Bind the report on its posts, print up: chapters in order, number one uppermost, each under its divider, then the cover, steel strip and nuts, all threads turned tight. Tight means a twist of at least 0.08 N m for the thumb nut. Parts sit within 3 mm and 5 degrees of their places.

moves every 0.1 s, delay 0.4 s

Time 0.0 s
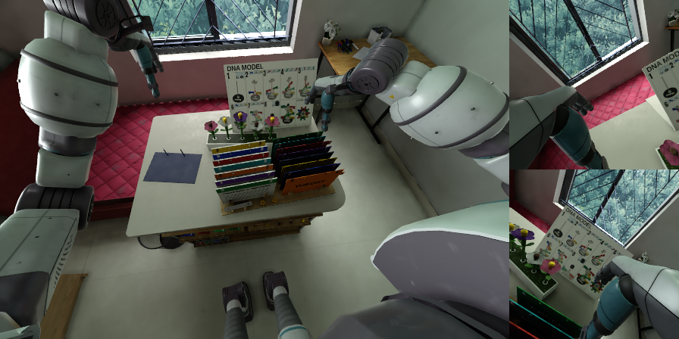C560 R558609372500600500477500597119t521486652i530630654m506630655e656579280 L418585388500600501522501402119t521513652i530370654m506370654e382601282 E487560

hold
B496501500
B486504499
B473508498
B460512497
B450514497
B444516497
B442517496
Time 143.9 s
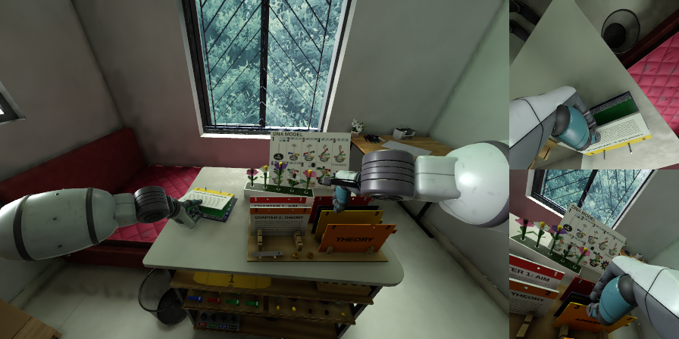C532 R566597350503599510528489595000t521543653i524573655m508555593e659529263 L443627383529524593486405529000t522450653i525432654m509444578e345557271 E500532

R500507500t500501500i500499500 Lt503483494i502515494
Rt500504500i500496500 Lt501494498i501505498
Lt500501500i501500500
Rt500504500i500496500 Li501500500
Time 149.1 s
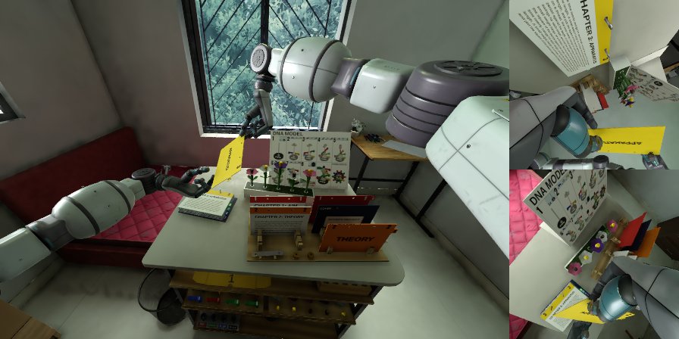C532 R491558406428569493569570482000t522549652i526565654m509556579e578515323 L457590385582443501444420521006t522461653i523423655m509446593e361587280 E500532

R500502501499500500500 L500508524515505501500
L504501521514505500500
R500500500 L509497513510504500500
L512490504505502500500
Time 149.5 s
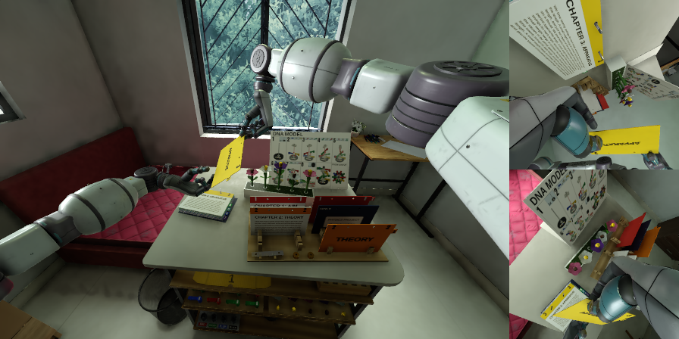C532 R491558406428569493569570482000t522549652i526565654m509556579e578515323 L457591388582443494444419517006t522461653i523423655m509446593e364587284 E500532

L514488497
L512489496
L509492497
L505495499
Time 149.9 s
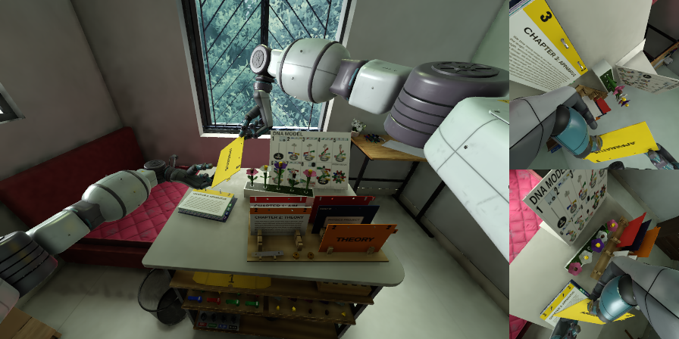C532 R490559406428569493569570482000t522549652i526565654m509556579e577515323 L459591395581446478446416505006t522461653i523423655m509446593e375587294 E500532

L503497500t500498500i501503500
Lt500495500i501507500
hold
Lt500495500i501507500
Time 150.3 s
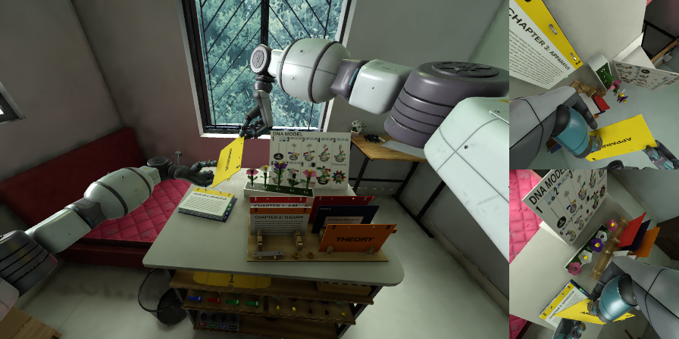C532 R491559406428569493569570482000t522549652i526565654m509556579e577515323 L464587394581446478446416505006t522461653i523423655m509446593e375586295 E500532

Lt500496500i501507500
Lt500496500
Rt503509497i501491496 Lt499495500
Rt501503499i500497499 Lt500496499i501505499
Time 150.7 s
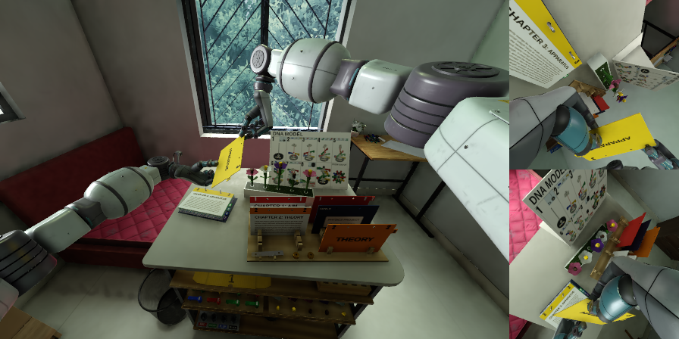C532 R491559406428569493569570482000t522549652i526565654m509556579e577515323 L464586394581446478446416505000t522457653i524429656m509446593e375586295 E500532

Rt500499500i500501500 Lt501488496i502513496m500500497
Lt502481492i503521491m500501496
Ri500501500 Lt503479491i504524490m500500496
Rt501499500i500501500 Lm500500496
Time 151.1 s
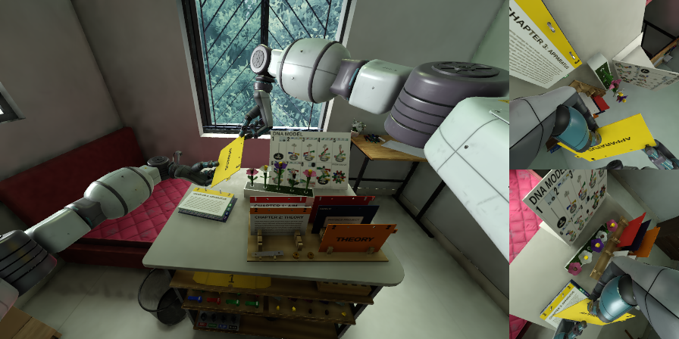C532 R491559406428569493569570482000t522549652i525565654m509556579e577515323 L464586394581446478446416505000t521453654i525435655m509446593e375586295 E500532

Rt501498500i500502500 Lt503479492m500500496
Li503521491m500500496
Lt507478492m500500496
hold
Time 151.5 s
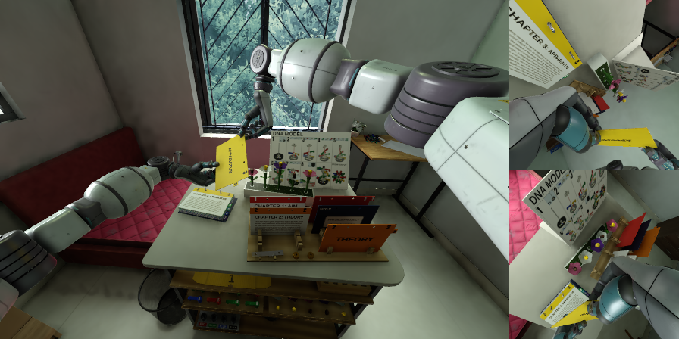C532 R490559406428569493569570482000t521547653i525568655m509556579e577515323 L464586394581446478446416505000t521452653i528437655m509446588e375586295 E500532

R501500500 Lm500500496
R504497500
R508492500 L500500500500499500500
R513488500501498499500 L498501497498496501500m500498498
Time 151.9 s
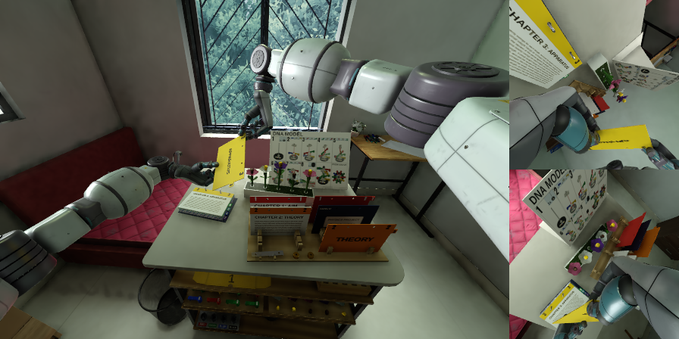C532 R491559406428569493569570482000t522545653i525569655m509556579e577515323 L464586394581446478446416505000t520452652i526437655m509446583e375586295 E500532

R515487499502494499500 L494503493496493504500
R513491496504488498500i499502500m500499504 L490505489492488507500
R509497493507481497500i499503500m500500507 L486507485489483509500e456485460
R505502490509475496500t500499500m500499504 L484508482487479510500e452477455
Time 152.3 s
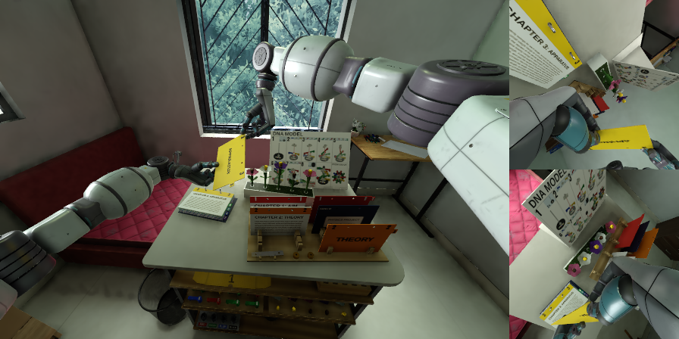C532 R493556406428569493569570482000t522545653i525569655m509556579e578514322 L464587394582446479446416505000t520452653i526437655m509446580e375586294 E500532

R503506488509471495500m500500508 L484508481486478511500t508478492e456473455
R503508488510470495500i500501500 L486509481486478512500
R503509489510471495500m500500506 L486508482486478512500
R502509488510472495500m500500504e515497494 L487508483486478512500
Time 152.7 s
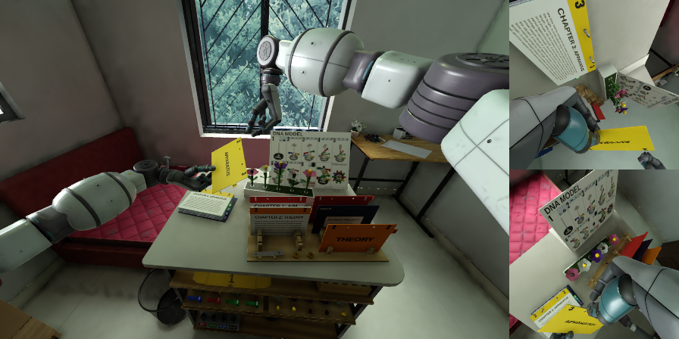C532 R499554404434573483573568504000t522545653i525571655m509555584e582512321 L460589390589454504454411506000t520452652i526437655m509444578e361583283 E500532

R501508488511473495500e515495494 L488508484486479511500
R501506488512476494500t500499501e516494493 L489506485487481510500
R501505489513479494500 L490505487489483509500
R501505489513481494500 L492505488489484509500
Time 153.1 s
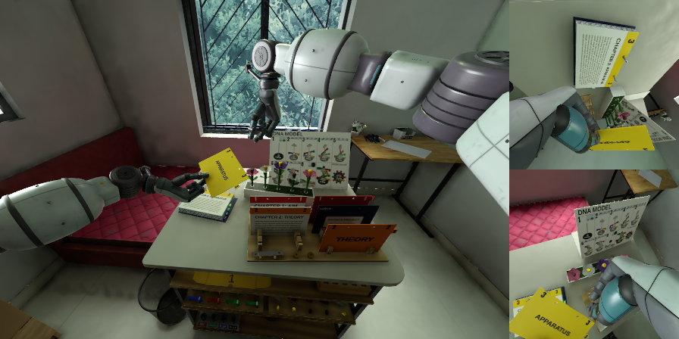C532 R500558398451581468567558546000t522544653i524573655m509554591e587512320 L453594383587474542467406511000t520452653i526437655m509444578e344570265 E500532

R501506489512482494500 L493506488489484509500
R501505490512482494500 L492505489489484509500t509478492i503520491
R501506489513480493500 L491506489488482509500
R502507487515478493500e521496489 L490507488487480510500
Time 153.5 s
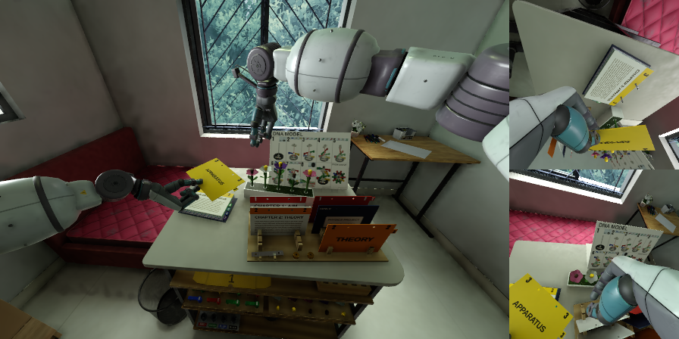C532 R502561393471591470549541576000t522543653i524573655m509554593e594510317 L448598378574495567476405520000t520452653i526437655m509444578e338556257 E500532

R502510486515478493500 L491509488487480510500
R502516487513481494500 L492512490489482509500
R501527491510485495500 L494519494491486507500
R501538496506491497500e511516499 L497527497494492504500
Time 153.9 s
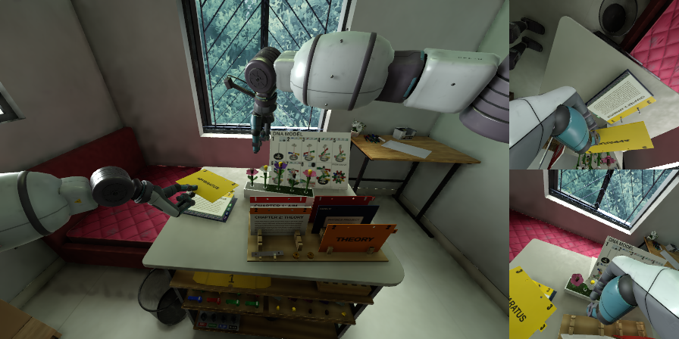C532 R503564388488598482527520594000t522543654i524573655m509554593e601509313 L444601373553516583482406530000t520452653i525437655m509444578e336549255 E500532

R500542499e506518502 L498531499497496502500
R499539500500499500500e502518504 L499528500
R499529500e501513503 L500520500
R500517499 L500511499
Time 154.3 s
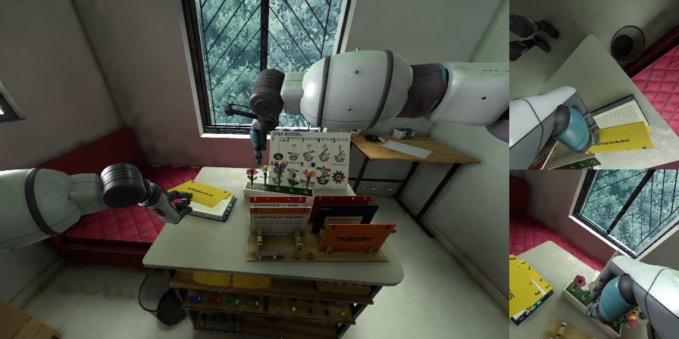C532 R504573384500600499502501600000t522543654i524573655m509554593e609511310 L439608370530533589485409539000t520452653i525437655m509444578e338548260 E500532

R501508499 L500505499t511478492i504520492
hold
R500501500
hold
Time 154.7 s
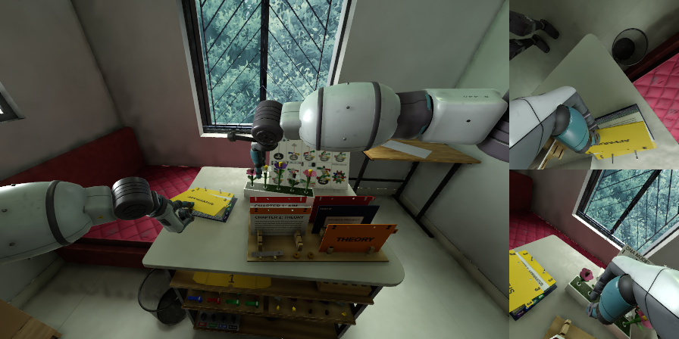C532 R504588384500600500500500600000t522543654i524573655m509554593e610517311 L439619370528535589485410540000t520452653i525437655m509444578e340551262 E500532

hold
hold
hold
hold
R505500493501502500500t500499500i499502501 L500497503501499499500
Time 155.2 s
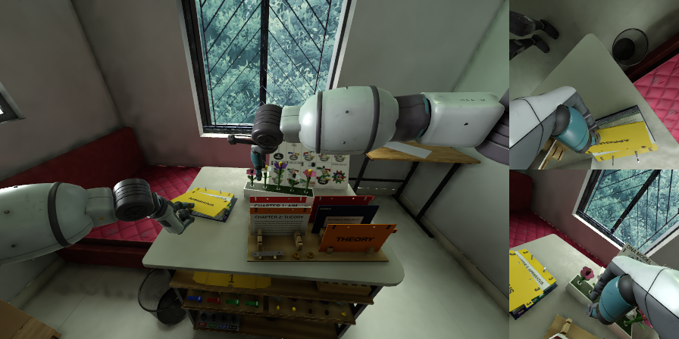C532 R504589384500600500500500600000t522543654i524573655m509554593e610519311 L439620370528535589485410540000t520452653i525437655m509444578e340552262 E500532

R511501483502505500500 L501494507502497497500
R518503469503508500500i500501500e518498489 L503491512502495495500e502498505
R525504459504510499500e522496485 L505490517503494495500e504497509
R529504453504512499500e523496484 L506494520503496497500
R529505453504513499500e522499485 L506499521
R523509461503510499500e517503489 L504504517
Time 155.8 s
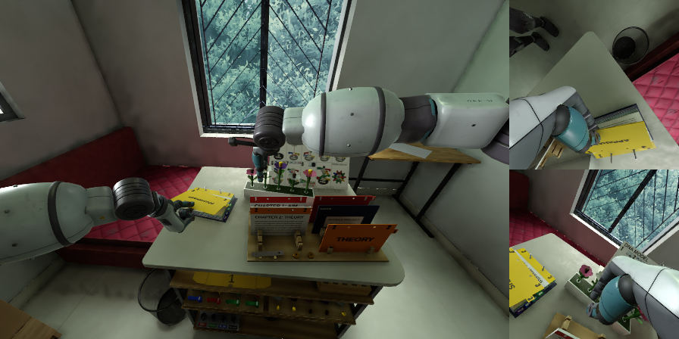C532 R506589380500600501503499600002t521542654i524575656m509554593e613519310 L439618371527534590482410539000t520452653i525437655m509444578e340552262 E500532

R517512471502508499500e510505494 L502508511
R510512483 L501510505
R504510493 L500511501
R501506498499501499500 L500510500
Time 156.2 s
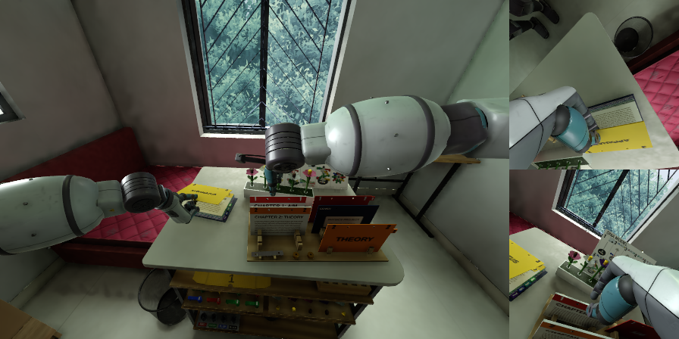C532 R518591362501600509521491597002t521542654i524574655m509554593e623518303 L441616380523529593475410535000t520452653i525437655m509444578e343552268 E500532

R500502500 L500510500t512478491i504519492
L501508501
L501505501
hold
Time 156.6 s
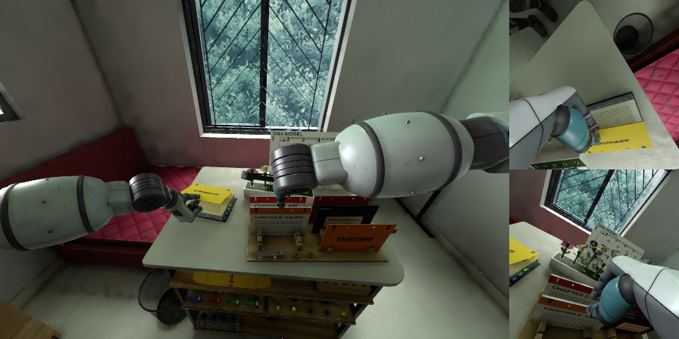C532 R523596353502599511527489596002t521542654i524574655m509554593e626521301 L442620383523529593475410535000t520452653i525437655m509444578e344554271 E500532

hold
hold
hold
hold
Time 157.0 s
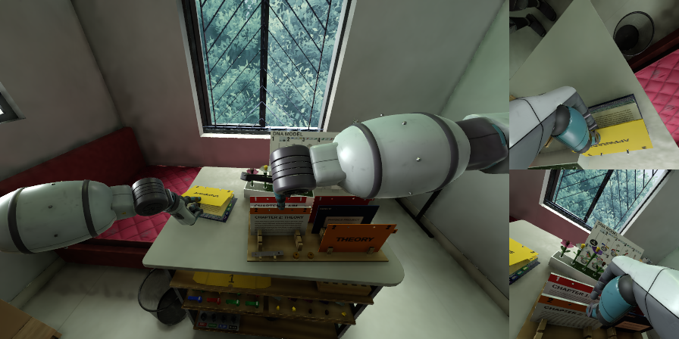C532 R523597353503599510528490595002t521542654i524574655m509554593e626521301 L442623383523529593475410535000t521451652i525436655m509444578e345555271 E500532

R500503501 L500503500
R499507502 L500505500
R499511502 L500507500
R500513502 L500506500
R500512502e499505502 L500504500
R500509501e500501501
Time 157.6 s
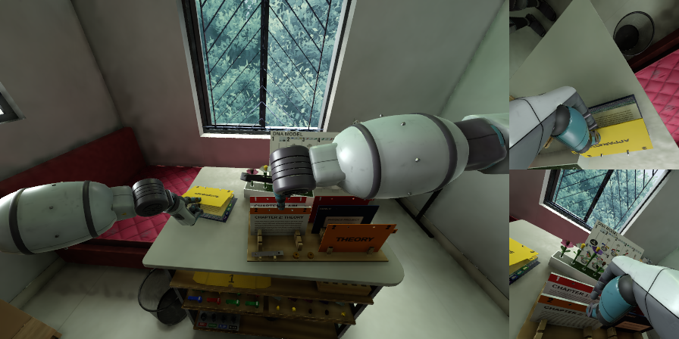C532 R523597354503599510528490595002t521542654i524574655m509554593e626521302 L442624383523529593475410535000t521451652i526436655m509444578e345555271 E500532

R500505500 L500500501
Rt500503500i500498500 Lt509484494i502515494
R500500500t500506500i500495500 Lt503494498i501505498
Rt500506500 Lt500501500i501500500
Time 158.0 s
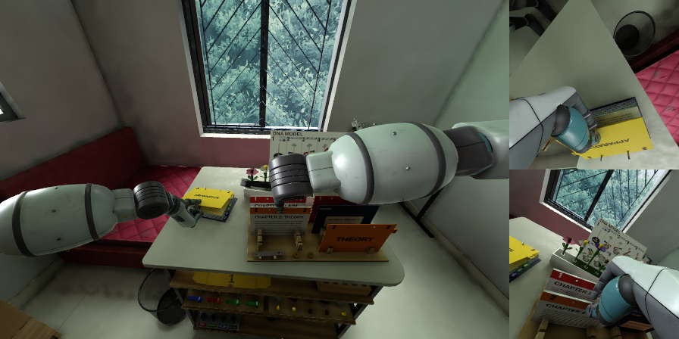C532 R523602354503599510528490595002t521542654i524574655m509554593e625523303 L442626383523529593476410535000t521451652i526436655m509444578e345556271 E500532

Rt500506500i501495500 Li500499500
Rt500503500i501495500 Lt501501500
Rt500503499i500497499 Li500499500
Rt501509497i501492497m500500497 Lt501503500i500498500
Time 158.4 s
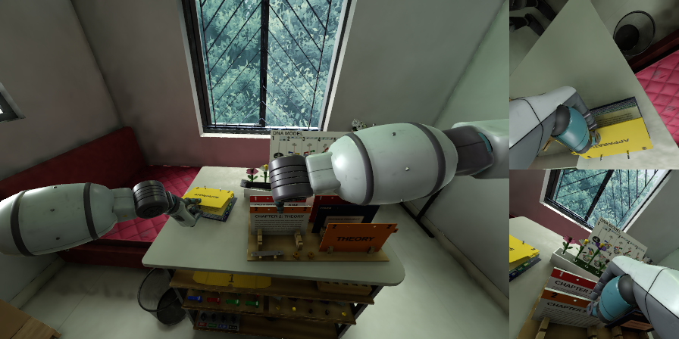C532 R523602354503599510528490595000t521546654i524571655m509554593e625523303 L442625383523529593475409535000t521452652i525435655m509444578e345556271 E500532

Rt501514495i502488495m500499496 Lt501506500i499492499m500501504
Rt501509497i501493498m500499496 Li498491499m500502509
Rt501507497i501495498m500500496 Li499495500m500502509
R500499500t501507498m500500496 L500500499t500500501m500503505
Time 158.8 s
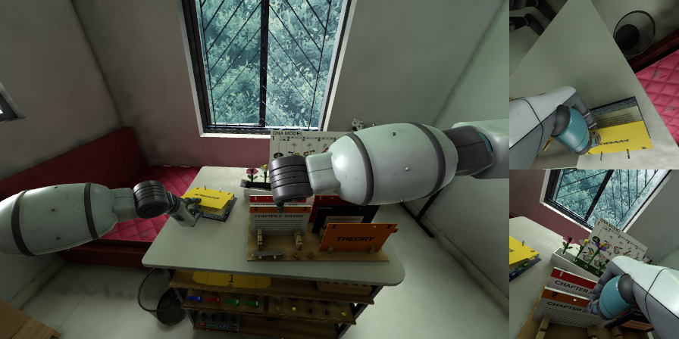C532 R523602354503599510528490595000t521548654i524568655m509554593e625523303 L442625383523529593475410535000t521454653i525433655m509444578e345556271 E500532

R500496500m500500496 L500500498498500500500t500498501m500501504
R500490500m500500496 L499500496496500500500
R500479500t502508497i501493497m500500496 L498500494494500501500t500499500m500499502
R500468500t502510497i502491497m500500496e503483494 L498501491492500503500m500499502e502491504
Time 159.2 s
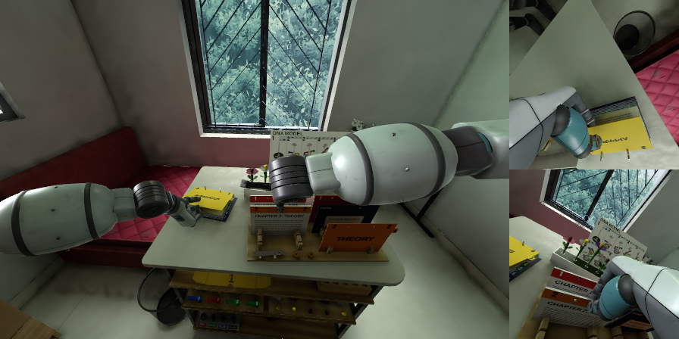C532 R523602354503599510528490595000t521549653i525568655m509554587e625523303 L442625383523529593475410535003t521459653i524425655m509446587e345556271 E500532

R500457500t502511496i502489496m500501497e503476492 L498501490490500503500m499499503
R500449500t501509497i501491497m500501498e504473490 L497500490490500503500t500502500i500499500
R500445499t501510497i501489497m500502498e503472489 L497502491491500503500t500504500i499497500m500499501
R499442500t502512496i502488496e501471489 L498498494493500502500t500503500
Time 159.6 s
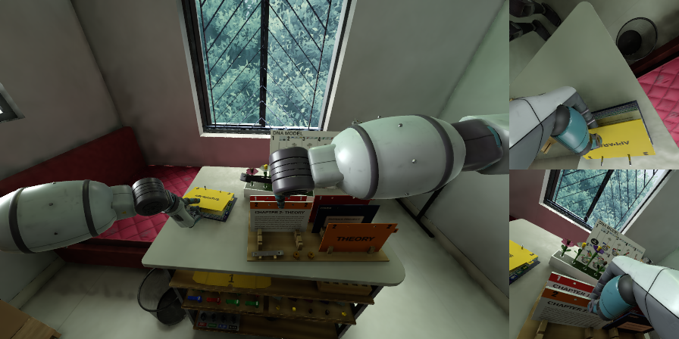C532 R523596354503599510528490595000t521549653i525568654m509554582e625521302 L442626380523536590476412541001t522458653i524426655m509447590e345555271 E500532

R498445502499501501500t502513495i502486495e499475491 L499491497495499501500
R497452504497504503500t502515495e494479495 L500482499498500500500i500499500
R494466508494509505500 L501474501501502498500
R489481514492514508500 L502469502504505496500
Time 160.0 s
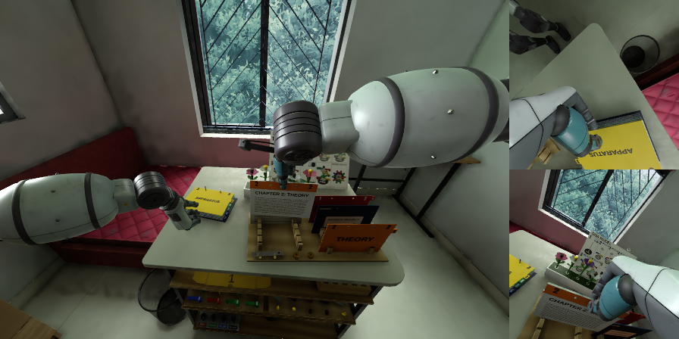C532 R523574354503599510528489595000t521549653i525568655m509556579e627511298 L440627376521549585480417553005t521460653i524424655m508446593e346553273 E500532

R486493518490519510500 L503472504508511492500
R485501520488521512500e478503517 L504480505511516488500
R485503519488521512500e480505516 L504485505513518486500
R486502518489520511500e483506514 L506487505515520486500
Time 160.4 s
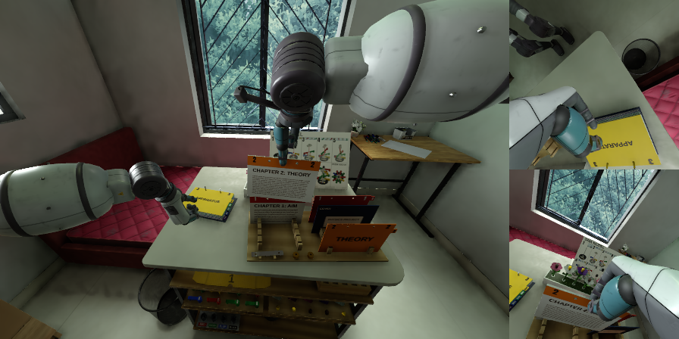C532 R520556357497600504537497593000t521550653i525568655m509556578e624502296 L441618376523549584480418554006t521461653i524423655m509446593e345550273 E500532

R488502516490518510500e484507513 L506489506515519486500
R489502515491517510500e486507511 L506491506514518486500
R488502515491517510500 L506491507514518486500
R489503515491517510500 L506491507514518486500
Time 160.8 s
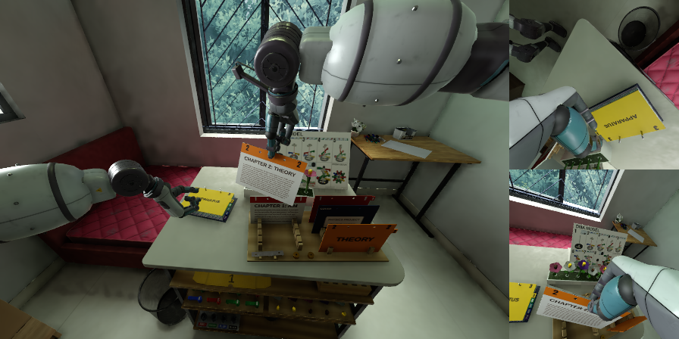C532 R513556364479597490562521575000t521550653i525568655m509556578e616503303 L444609378550530581477414545006t521461653i524423655m509446593e341550264 E500532

R488503515490517510500 L506491508514518486500
R488503516489518511500 L508491508515519485500
R486503517489520512500 L510490509516520483500
R485504518488522513500e489513509 L511488510516521482500
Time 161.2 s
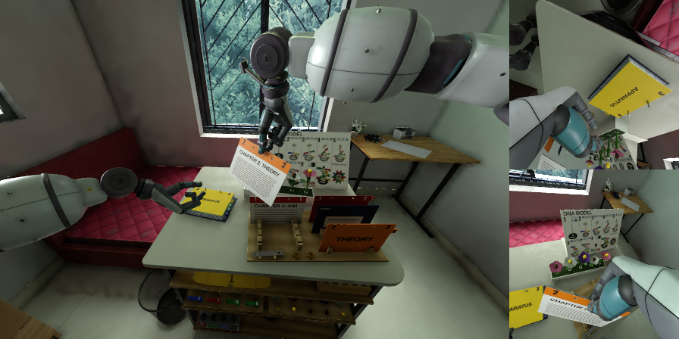C532 R507557371459590484576544549000t521550653i525568655m509556578e608508310 L449602380576498565469411534006t521461653i524423655m509446593e339559259 E500532

R485504518488522513500e490512508 L511488511517522482500
R486504516489521512500 L511489510516521483500
R488503514490519511500 L510490509514518485500
R491502510492514509500 L508493506510513489500
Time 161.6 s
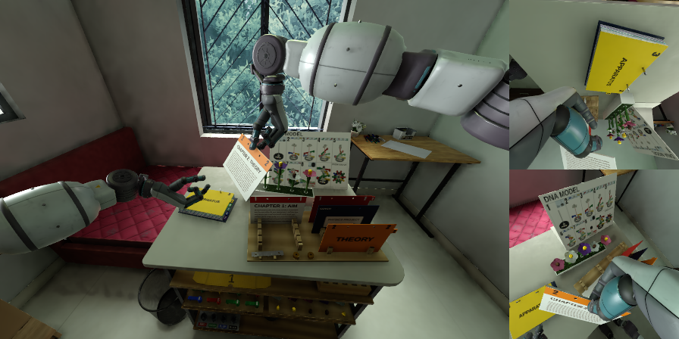C532 R500557378441579485577561521000t521549653i525568655m509556578e604512313 L452597382587472541459412526006t521461653i524423655m509446593e343570263 E500532

R494500505495508506500 L506496503506507493500
R497500502498504503500 L503498500503503496500
hold
Rt503515495
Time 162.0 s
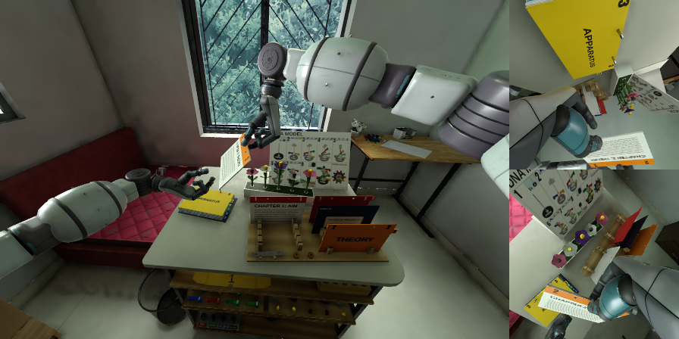C532 R494559385425566493566574487000t521549653i525568655m509556578e600518316 L456591384584447507447418521006t521461653i524423655m509446593e356584276 E500532

hold
L500500501
hold
hold
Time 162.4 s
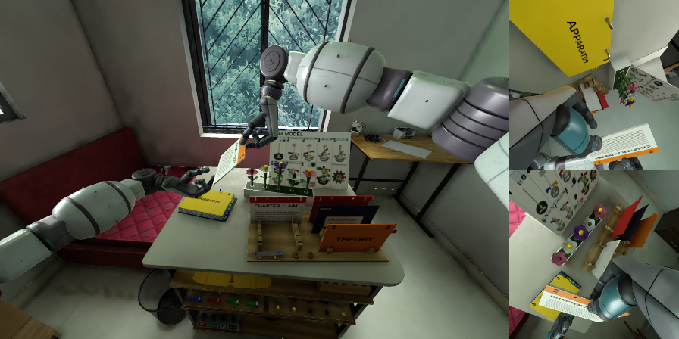C532 R492559386422563495563576481000t521549653i525568655m509556578e599520317 L457590385582443501444420521006t521461653i524423655m509446593e361587280 E500532

hold
L503499501500501500500e502497505
L508497503500502499500e506498509
L513493505500503498500
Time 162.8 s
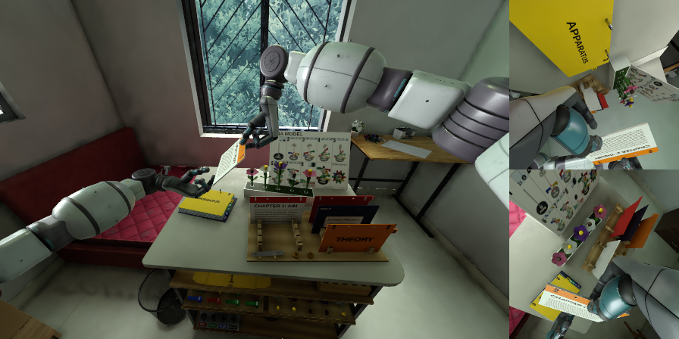C532 R492559386422563495563576482000t521549653i525568655m509556578e599520317 L457590385582443501444420521006t521461653i524423655m509446593e361587280 E500532

L516491505500504498500
L516489503
L514489502
L510490500
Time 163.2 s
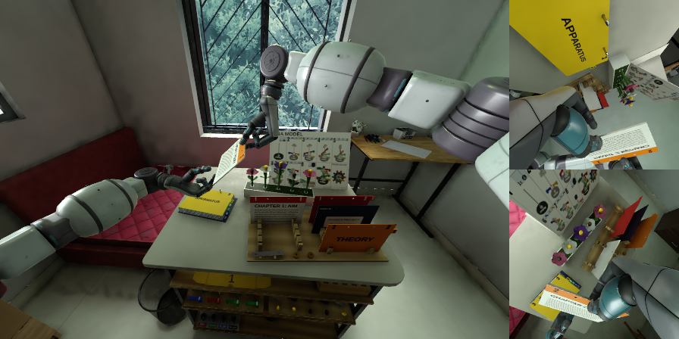C532 R492559386423563495563576482000t521549653i525568655m509556578e599520317 L459589386581442499443421522006t521461653i524423655m509446593e362587282 E500532

L507493500t500498500i500502500
L503497500t500494500i501505500
R500500500 L501499500i501505500
Lt500495500i501505500
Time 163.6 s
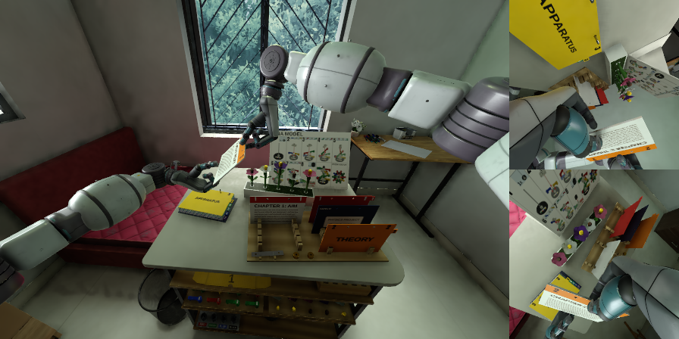C532 R492559386423563495563576482000t521549653i525568655m509556578e599520317 L466584387580441497443421524006t521461653i524423655m509446593e366587286 E500532

Lt500495500i500505500
Lt500495500i500505500
Lt500495500i501506500
Lt500496498i501505498
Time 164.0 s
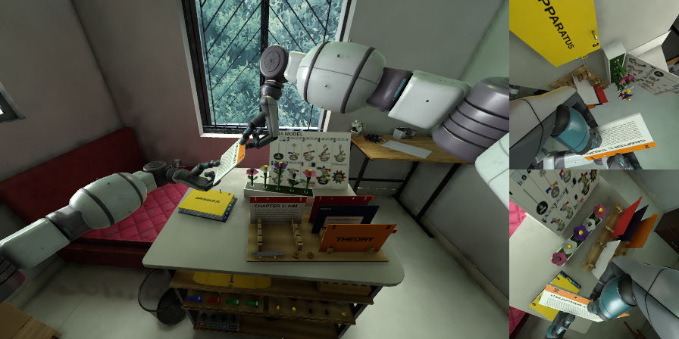C532 R492559386423563495563576482000t521549653i525568655m509556578e599520317 L467583387580441497443421524000t522456653i524427655m509446593e366586286 E500532

Lt501488495i502513494m500500497
Lt502480492i503520491m500501496
Rt503511496i502490496 Lt503478491i504520491m500500496
Rt501504499i501497499 Lt503479492m500500496
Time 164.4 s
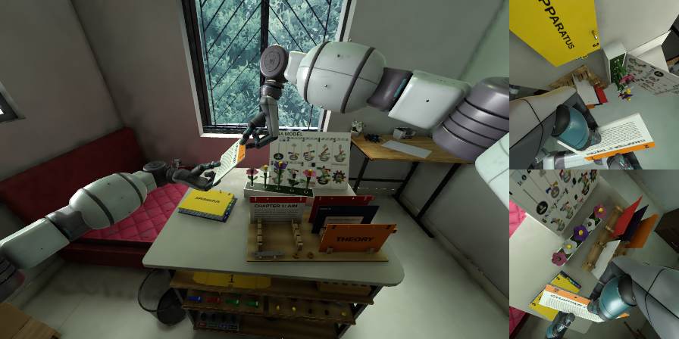C532 R492559386423563495563576482000t521549653i525567655m509556578e599520317 L467583387580441497443421524000t521452654i525431656m509446593e366587286 E500532

Rt500499500i500501500 Lt503480492m500500496
Li502520491m500500496
Lm500500496
Rt500499500i500501500
